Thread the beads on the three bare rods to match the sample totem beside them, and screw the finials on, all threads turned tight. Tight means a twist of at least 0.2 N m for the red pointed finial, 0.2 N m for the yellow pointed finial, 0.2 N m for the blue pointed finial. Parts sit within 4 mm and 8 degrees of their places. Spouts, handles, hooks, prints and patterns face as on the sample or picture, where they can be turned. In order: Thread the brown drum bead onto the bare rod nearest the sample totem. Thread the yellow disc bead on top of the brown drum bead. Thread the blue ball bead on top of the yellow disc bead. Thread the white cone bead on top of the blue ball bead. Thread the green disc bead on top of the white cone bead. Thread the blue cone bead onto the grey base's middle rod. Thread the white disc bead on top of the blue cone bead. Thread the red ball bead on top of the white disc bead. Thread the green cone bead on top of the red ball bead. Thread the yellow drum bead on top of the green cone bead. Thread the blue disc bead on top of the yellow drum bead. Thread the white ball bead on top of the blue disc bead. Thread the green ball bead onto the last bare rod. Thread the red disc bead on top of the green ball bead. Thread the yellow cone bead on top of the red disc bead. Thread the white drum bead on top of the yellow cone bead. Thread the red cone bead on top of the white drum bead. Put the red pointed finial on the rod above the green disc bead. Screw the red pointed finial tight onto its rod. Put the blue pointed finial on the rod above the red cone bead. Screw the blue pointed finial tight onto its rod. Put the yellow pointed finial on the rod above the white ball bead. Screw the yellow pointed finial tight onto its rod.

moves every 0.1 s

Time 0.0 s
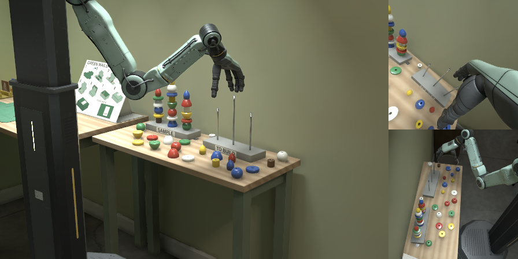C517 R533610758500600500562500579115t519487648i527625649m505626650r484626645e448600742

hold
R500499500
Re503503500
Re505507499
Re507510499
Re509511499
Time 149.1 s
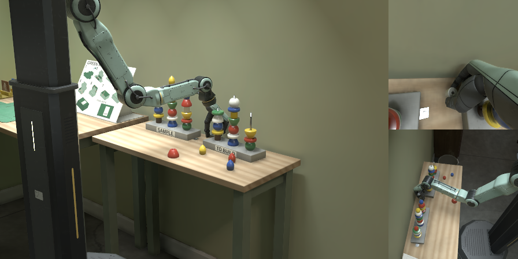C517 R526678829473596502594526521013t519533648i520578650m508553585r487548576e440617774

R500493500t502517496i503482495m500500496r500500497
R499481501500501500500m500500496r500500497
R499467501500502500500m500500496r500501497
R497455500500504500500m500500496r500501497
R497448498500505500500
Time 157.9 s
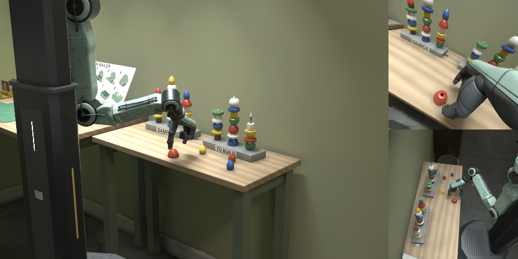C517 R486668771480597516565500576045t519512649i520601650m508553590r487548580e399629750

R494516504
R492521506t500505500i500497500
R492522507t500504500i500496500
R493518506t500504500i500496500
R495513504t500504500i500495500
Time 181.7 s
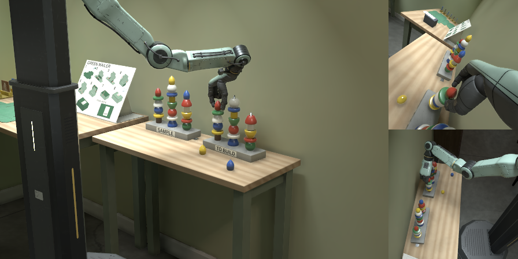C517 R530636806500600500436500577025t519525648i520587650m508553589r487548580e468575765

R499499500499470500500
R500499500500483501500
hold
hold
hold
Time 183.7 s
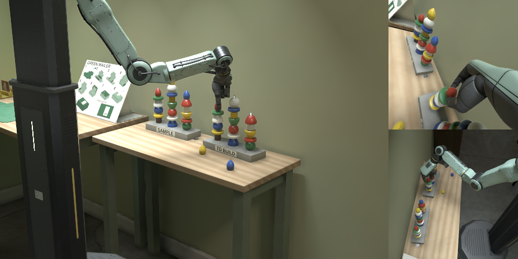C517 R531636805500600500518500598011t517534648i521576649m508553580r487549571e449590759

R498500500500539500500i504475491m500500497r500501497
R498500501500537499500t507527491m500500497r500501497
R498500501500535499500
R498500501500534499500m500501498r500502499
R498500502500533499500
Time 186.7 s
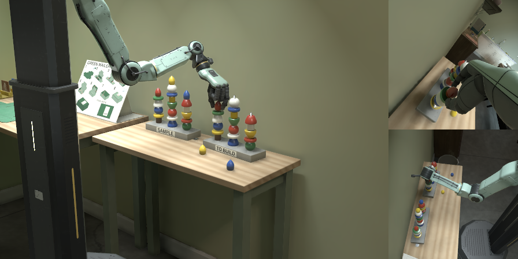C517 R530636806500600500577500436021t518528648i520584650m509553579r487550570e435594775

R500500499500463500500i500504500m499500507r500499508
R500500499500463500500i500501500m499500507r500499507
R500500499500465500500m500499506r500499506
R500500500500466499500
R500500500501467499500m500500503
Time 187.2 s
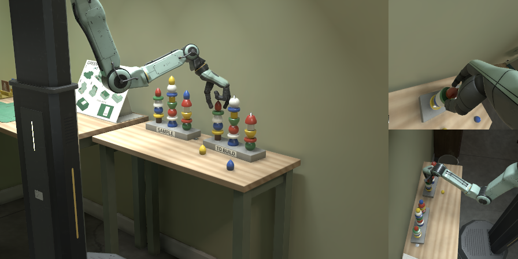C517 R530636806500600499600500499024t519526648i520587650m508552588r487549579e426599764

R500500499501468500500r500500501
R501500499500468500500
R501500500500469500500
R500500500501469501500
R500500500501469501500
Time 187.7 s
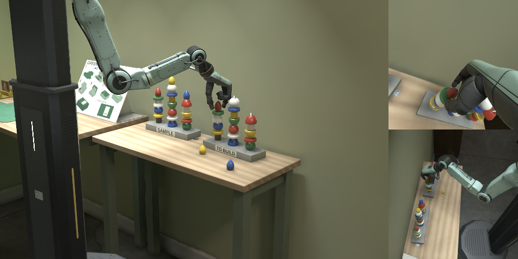C517 R530636806500600499583500556024t519526648i520587650m508552589r487549580e427599760

R500500500500468500500
R500500499500467500500
R501500499500466501500
R501500500500464501500
R500500500500463501500
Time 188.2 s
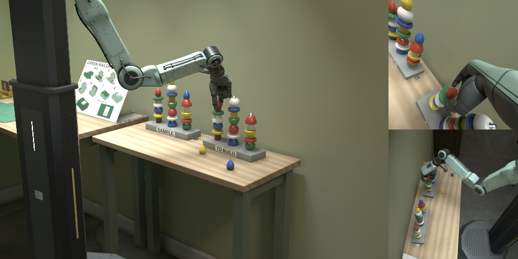C517 R530636806501600499531500595024t519526648i520587650m508552589r487549580e440594759

R500500500500461501500
R500500500500460501500
R500500500500459501500
R500500500499459501500
R500499500499460501500
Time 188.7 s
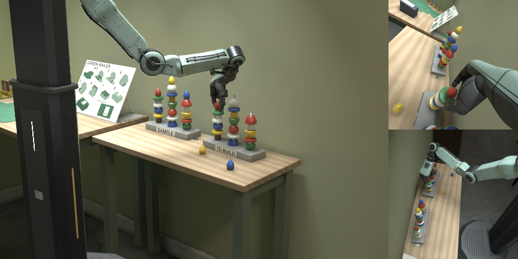C517 R530636806501600500456500590024t519526648i520587650m508552589r487549580e462581762

R499499500499462501500
R499499500499466501500
R499499500499474500500
R500499500500487500500
hold
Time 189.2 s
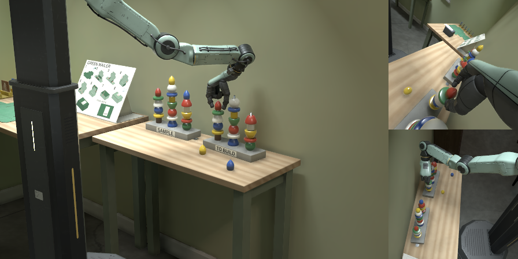C517 R530636806500600500421500561024t519526648i520587650m508552589r487549580e475567770

hold
hold
hold
R500500501499502500500
R500500500499503500500t501504500i500496500
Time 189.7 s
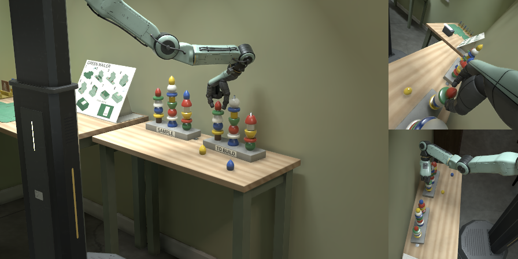C517 R530636806500600499422501563024t519526648i520587650m508552589r487549580e475566770

R499500500500503500500t501507500i501493500
Rt501510500i501490500
R500500500500502500500t500510500i501489500
R500500500500505500500t500499500i500497500
R500500500500514500500t501505498i501495498m500500499r500500499
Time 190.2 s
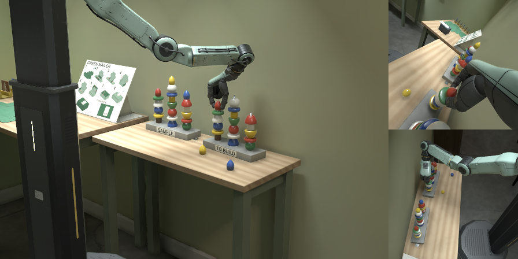C517 R530636806500600499428501569014t519532649i521578650m508552589r487549580e474568769

R500501500500525500500t502516495i502486495m500500496r500500496
R500501500501533500500t503526491i504477491
R500500500501537499500t503525492m500500496r500500496
R499500500500539499500t503526492i504476492m500500496r500500497
R499500500500541500500m500500496r500500497
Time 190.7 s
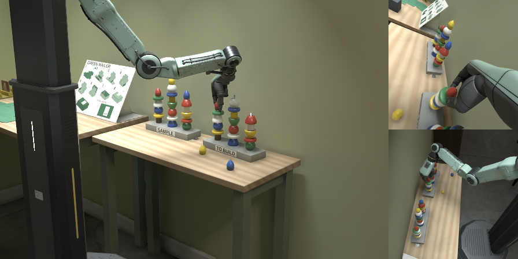C517 R530636806500600499486501599011t518534648i522576649m508553583r487549574e458584761

R499500500500541500500m500500496r500500497
R499500500500540499500t505526491m500500496r500501497
R499500500500539499500
R499500500500538499500t507526492m500500497r500501497
R499500500500535499500
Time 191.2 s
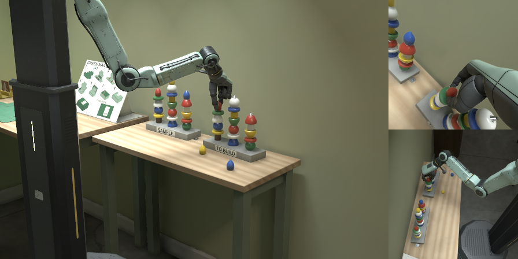C517 R530636805500600500557500582011t518535648i523576650m508553578r487550570e437596758

R499500501500533499500i502476491m500501498r500501498
R499500501499532500500
R499500501499532500500m500501499r499502499
R499500501499532499500
R499500501499531499500
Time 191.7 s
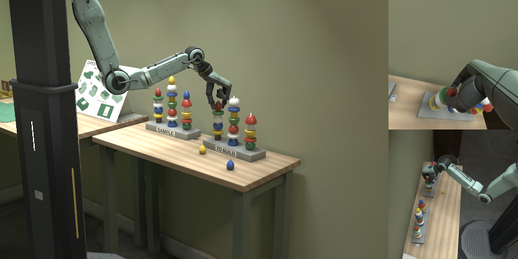C517 R530636805500600500594500534011t519535648i521577650m508554576r486552568e426599760

R499500501499531500500
R499500501499531500500
R499500501499532500500
R499500501499533500500
R499500501499533500500
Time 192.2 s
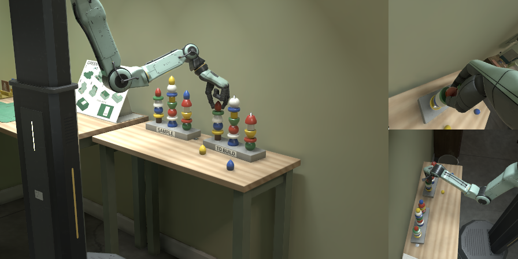C517 R530636805501600501596499473011t519535648i521577650m508554576r486552568e426599765

R499500501499535501500
R500500502499538501500
R500500502499537501500
R500500501499534501500
R500500501499527501500
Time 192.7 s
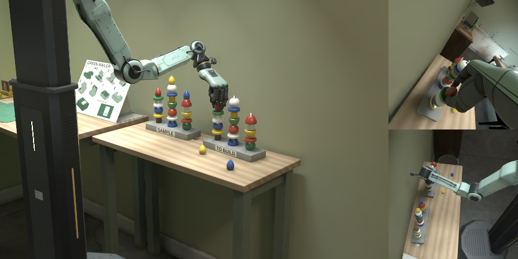C517 R530636805501600501559500420011t520535648i521577650m508554576r486552568e437592777

R500500501499515501500
hold
hold
R500500501499498500500t504523493i503478492
R500500501499497500500t502510497i502490497
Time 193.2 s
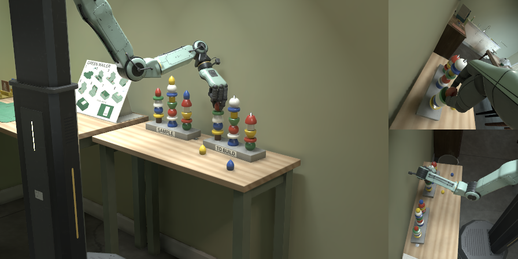C517 R530636805501600499554499416011t520535648i521577650m508554576r486552568e440590780

R500500501500497500500t499500500i500500501
R500500501500497500500t500499500i500501500
R500500500500497500500t500499500
R500500500500496501500t500499500
R500500500500486501500t500498500i500500499
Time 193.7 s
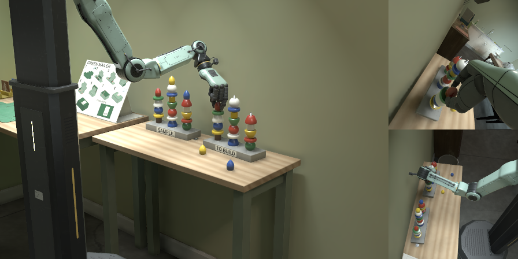C517 R530636806500600499561500421015t520533648i520580650m508554576r486552568e439591779

R500500500500475500500t499494500i499505500m500500502r500499502
R499500500500468500500t500493500i499508500m500499507r500498506
R500500500500464500500i499507500m500498509r500499506
R500500499501463500500i500503500m500499509r501499507
R500500499501464500500m500500503r501499506
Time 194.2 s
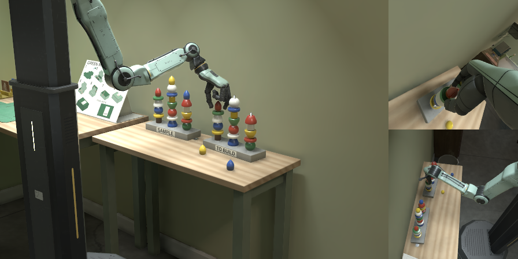C517 R530636806499600499596500473025t520526648i519588650m508552586r486550576e429597768

R500500500501466499500i500499500m500500503r501498505
R500500500501467499500m500500503
R500500500500468500500i500499500r500499501
R501500500500469500500
R501501499501469500500
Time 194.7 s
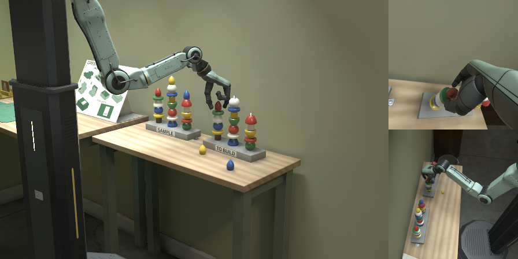C517 R530636806501600499594500535025t520525648i520587650m508552589r487548579e425599761

R500501499501469501500
R500500500500469501500
R500500500500468500500
R500500500501467500500
R500500500500466501500
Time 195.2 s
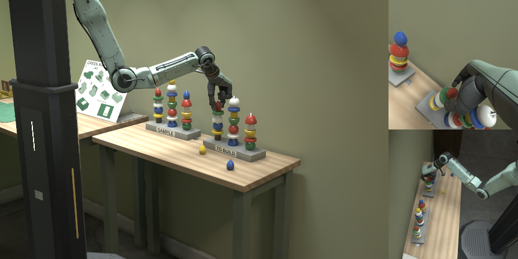C517 R530636806501600500556500583025t520525648i520587650m508552589r487548579e433597759

R500500500500464501500
R500500500500463501500
R500500500500461501500
R500500500500459501500
R500500500499459501500
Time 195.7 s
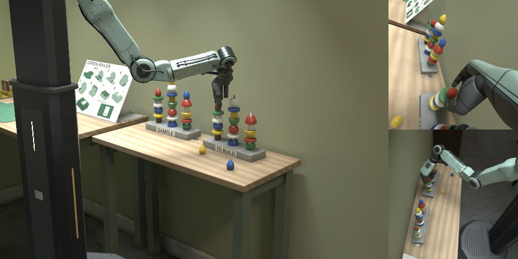C517 R530637806501600500486500599025t520525648i520587650m508552589r487548579e453588760

R500499500499459501500
R500499500499460501500
R500499500499463501500
R499499500499467501500
R499499500500474501500
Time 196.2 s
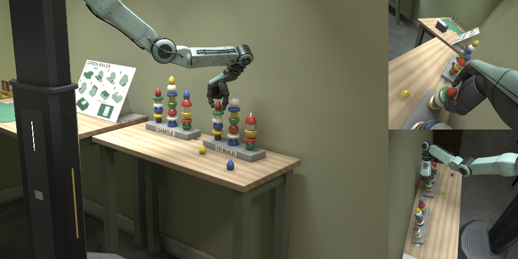C517 R530637806500600500426500567025t520525648i520587650m508552589r487548579e472570768

R500499500500487500500
R500499500499496500500
hold
hold
R500500500500502500500t500502500i500498500
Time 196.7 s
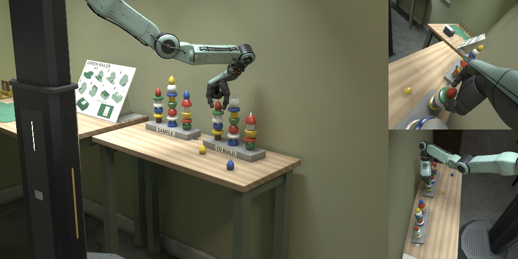C517 R530636806500600500421500561025t520525648i520587650m508552589r487548579e476566770

R500500500500503500500t499505500i500494500
R500500500500503500500t500508500i501491500
R500500500500503500500t500510500i501490500
R500500500500503500500t500510500i501489500
R499500500500505500500t500503499i500497499
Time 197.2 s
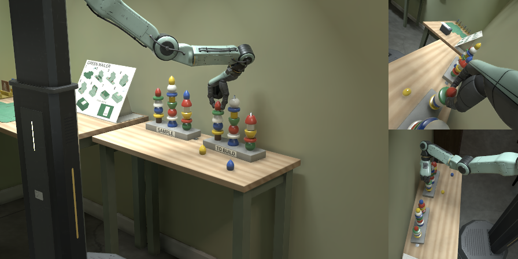C517 R530636806500600500425500566013t519532649i520578651m508552589r487548579e474567769

R499501500500514500500t501512496i502487495m500500497r500501497
R500501500500524500500t503523492i504478491m500500496r500500496
R500500500500532500500t504525492i504477492
R500500499500537499500t505527492i504476492m500500496r500500497
R499500499500540499500m500500496r500500497
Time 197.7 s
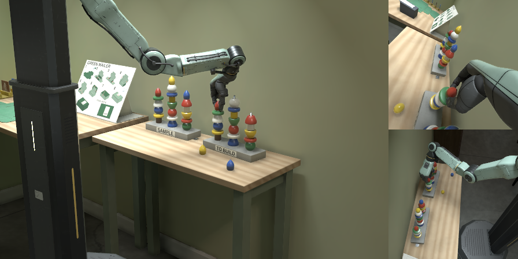C517 R530636806500600499471501596011t517534648i521576649m508552584r487549575e462581763

R499500500501541499500m500500496r500500497
R500500500501541499500m500500496r500501497
R499500500500540500500m500500496r500501497
R499500500500539500500
R499500500500538499500t508526492m500501497r500501497
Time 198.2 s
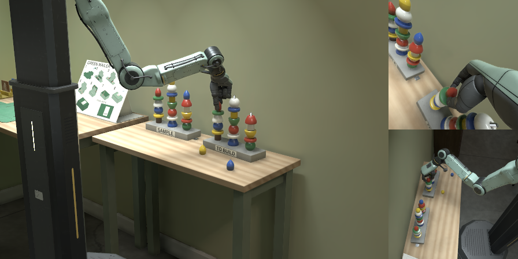C517 R530636806499600500546500589011t517534648i521576650m508552578r487550570e441594759

R499500500500535499500
R499500500499533499500
R499500501499533499500m500501499r499502499
R499500501499532499500
R499500501499531500500
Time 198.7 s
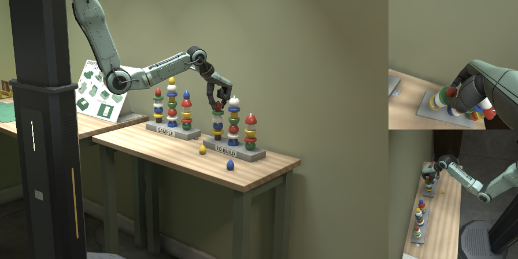C517 R531636805500600500589500545012t518534648i521576650m508554576r486552568e427599759

R499500501499531500500
R499500501499531499500
R499500501499531499500
R499500501499532500500
R499500501499533500500
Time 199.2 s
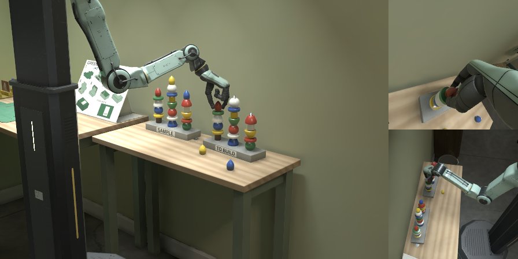C517 R530636805500600500599500486012t518534648i521577650m508554576r486552568e425599764

R499500502499533500500
R499500502499535501500
R500500502499537501500t508525492
R500500502499537500500
R500500502499534500500
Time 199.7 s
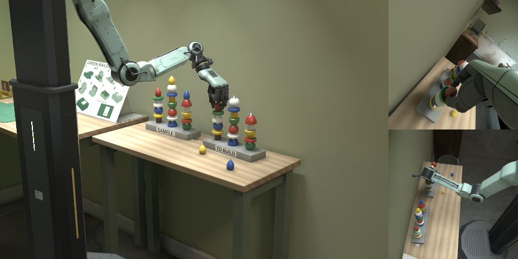C517 R530637805501600500568499427012t519534648i521577650m508554576r486552568e435594775

R500500502499527501500
R500500502499515501500
hold
hold
R501500502500498501500t505523493i503478492
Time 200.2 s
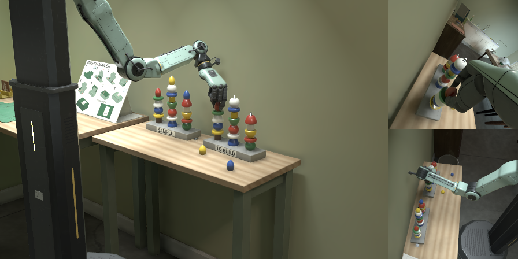C517 R530636805501600500553499415012t521534648i521577650m508554576r486552568e440590780

R501500502500497501500t502511497i501490497
R501500502499497501500t499500500i501500500
R500500502499497500500t500499500i501500500
R500500501500496500500t500499500i501500500
R500500501500495500500i500499500
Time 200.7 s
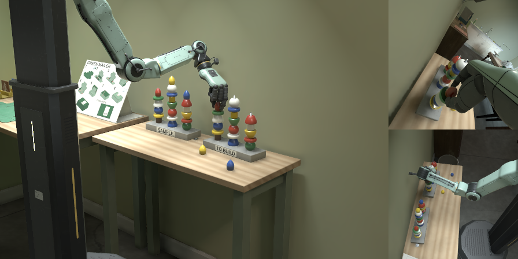C517 R530636805500600500558499418015t520532648i521580650m508554576r486552568e439591779

R501501501500486500500t501498500i500500499
R501501501500475500500t500494500i499504499m500499502r500499502
R500500500500467501500t500493500i499507499m500499506r500498506
R499499499500463500500m500498509r500499506
R499500498500463500500t500498500m500499509r500499507
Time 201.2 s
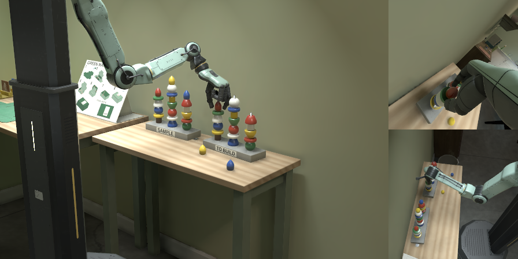C517 R530636806500600499592500460025t520526648i520587649m508552583r486551573e431596770

R500500499500465500500i500500501m500500507r501499506
R501500500501466500500r501498505
R500501500501467500500m499500502
R500501499501468500500
R500500499501469500500m500500501
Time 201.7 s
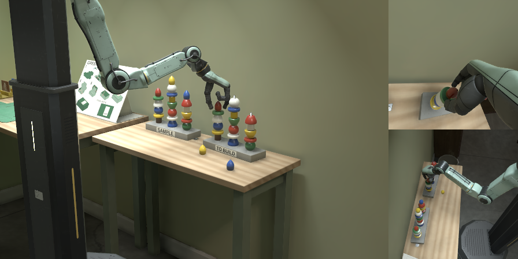C517 R530637806500600499597500523025t520525648i520586650m508552589r487548579e425599762

R500500500500469500500
R500500500500469500500
R501500500501469500500
R501500500501468501500
R500500500500466501500
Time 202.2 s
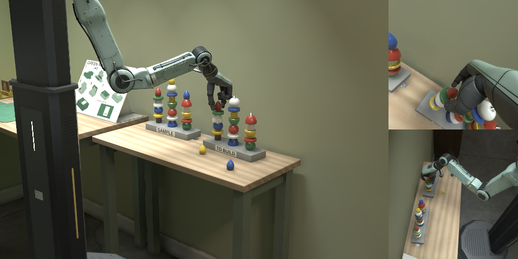C517 R530637806500600499567500574025t520525648i520587650m508552589r487548579e431598759

R500500500500466500500
R500500499500465501500
R500500500500462501500
R500500500500461501500
R500500500500460501500
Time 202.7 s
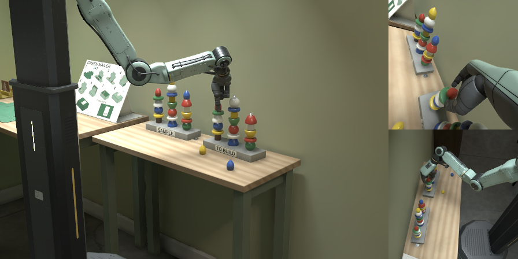C517 R530637806501600500502500600025t520525648i520586650m508552589r487548579e448590759

R500500500500458501500
R500499500499459501500
R500499500499460501500
R500499500499462501500
R499499500499467501500
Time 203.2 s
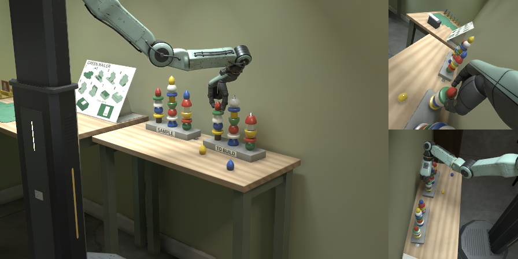C517 R530637806501600500433500574025t520525648i520586650m508552589r487548579e470573766

R499499500499475501500
R499499500500487500500
hold
hold
hold
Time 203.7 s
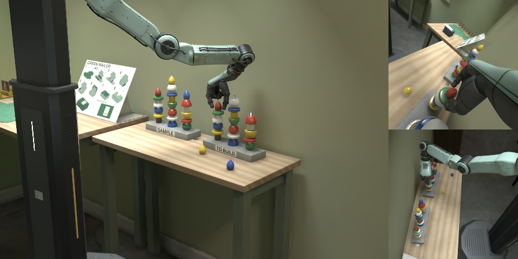C517 R530636806500600500421500562025t520525648i520587650m508552589r487548579e475567770

hold
R501501500499501500500i500498500
R501500500499502500500t500504501i500494500
R500500500500503500500t500507500i500491500
R499500500500503500500t500510500i501490500
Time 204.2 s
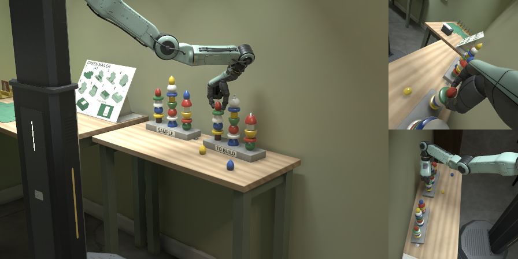C517 R530637806500600499423501564017t520530649i520580650m508552589r487548579e475567769

R499500500500503500500t500511500
R500500500500504500500t500502500i500497499
R500500500500514500500t501509497i502488496m500500498r500500499
R500500500500525500500t502519493i503478492m500500496r500500496
R500500500501533500500t503526491i505472490
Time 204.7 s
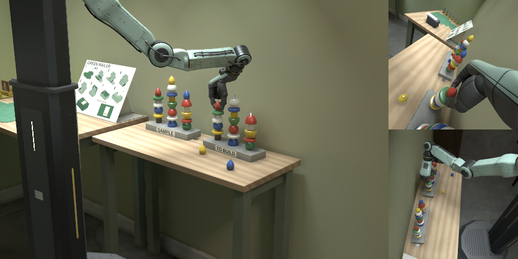C517 R530637806500600499445501583012t519533648i521576650m508552587r487549577e469574766

R500499499501537500500m500500496r500500496
R500499499500539499500t503527491m500500496r500500497
R500500500500541499500i503473490m500500496r500500497
R499499500500541499500t505526492m500500496r500501497
R499499500500540499500m500500496r500501497
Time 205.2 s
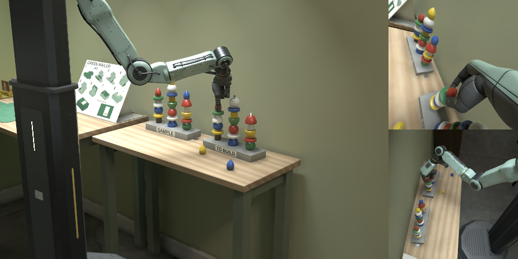C517 R530637806500600499517501598012t518533648i522576650m508553580r487549572e449590759

R499500500500539499500
R499500500500537500500m500500497r500501497
R499500500500535500500
R499500500499534499500t506527491m500501498
R499500500499533499500r499502499
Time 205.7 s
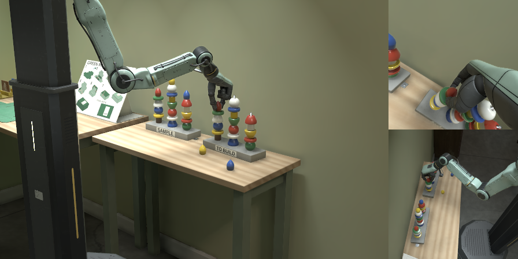C517 R531637805499600500576500565012t519533648i522576650m508553576r487550568e432598759

R498500500499532499500
R498500501499531499500
R499500501499531500500
R499500501499531500500
R499500501499531500500
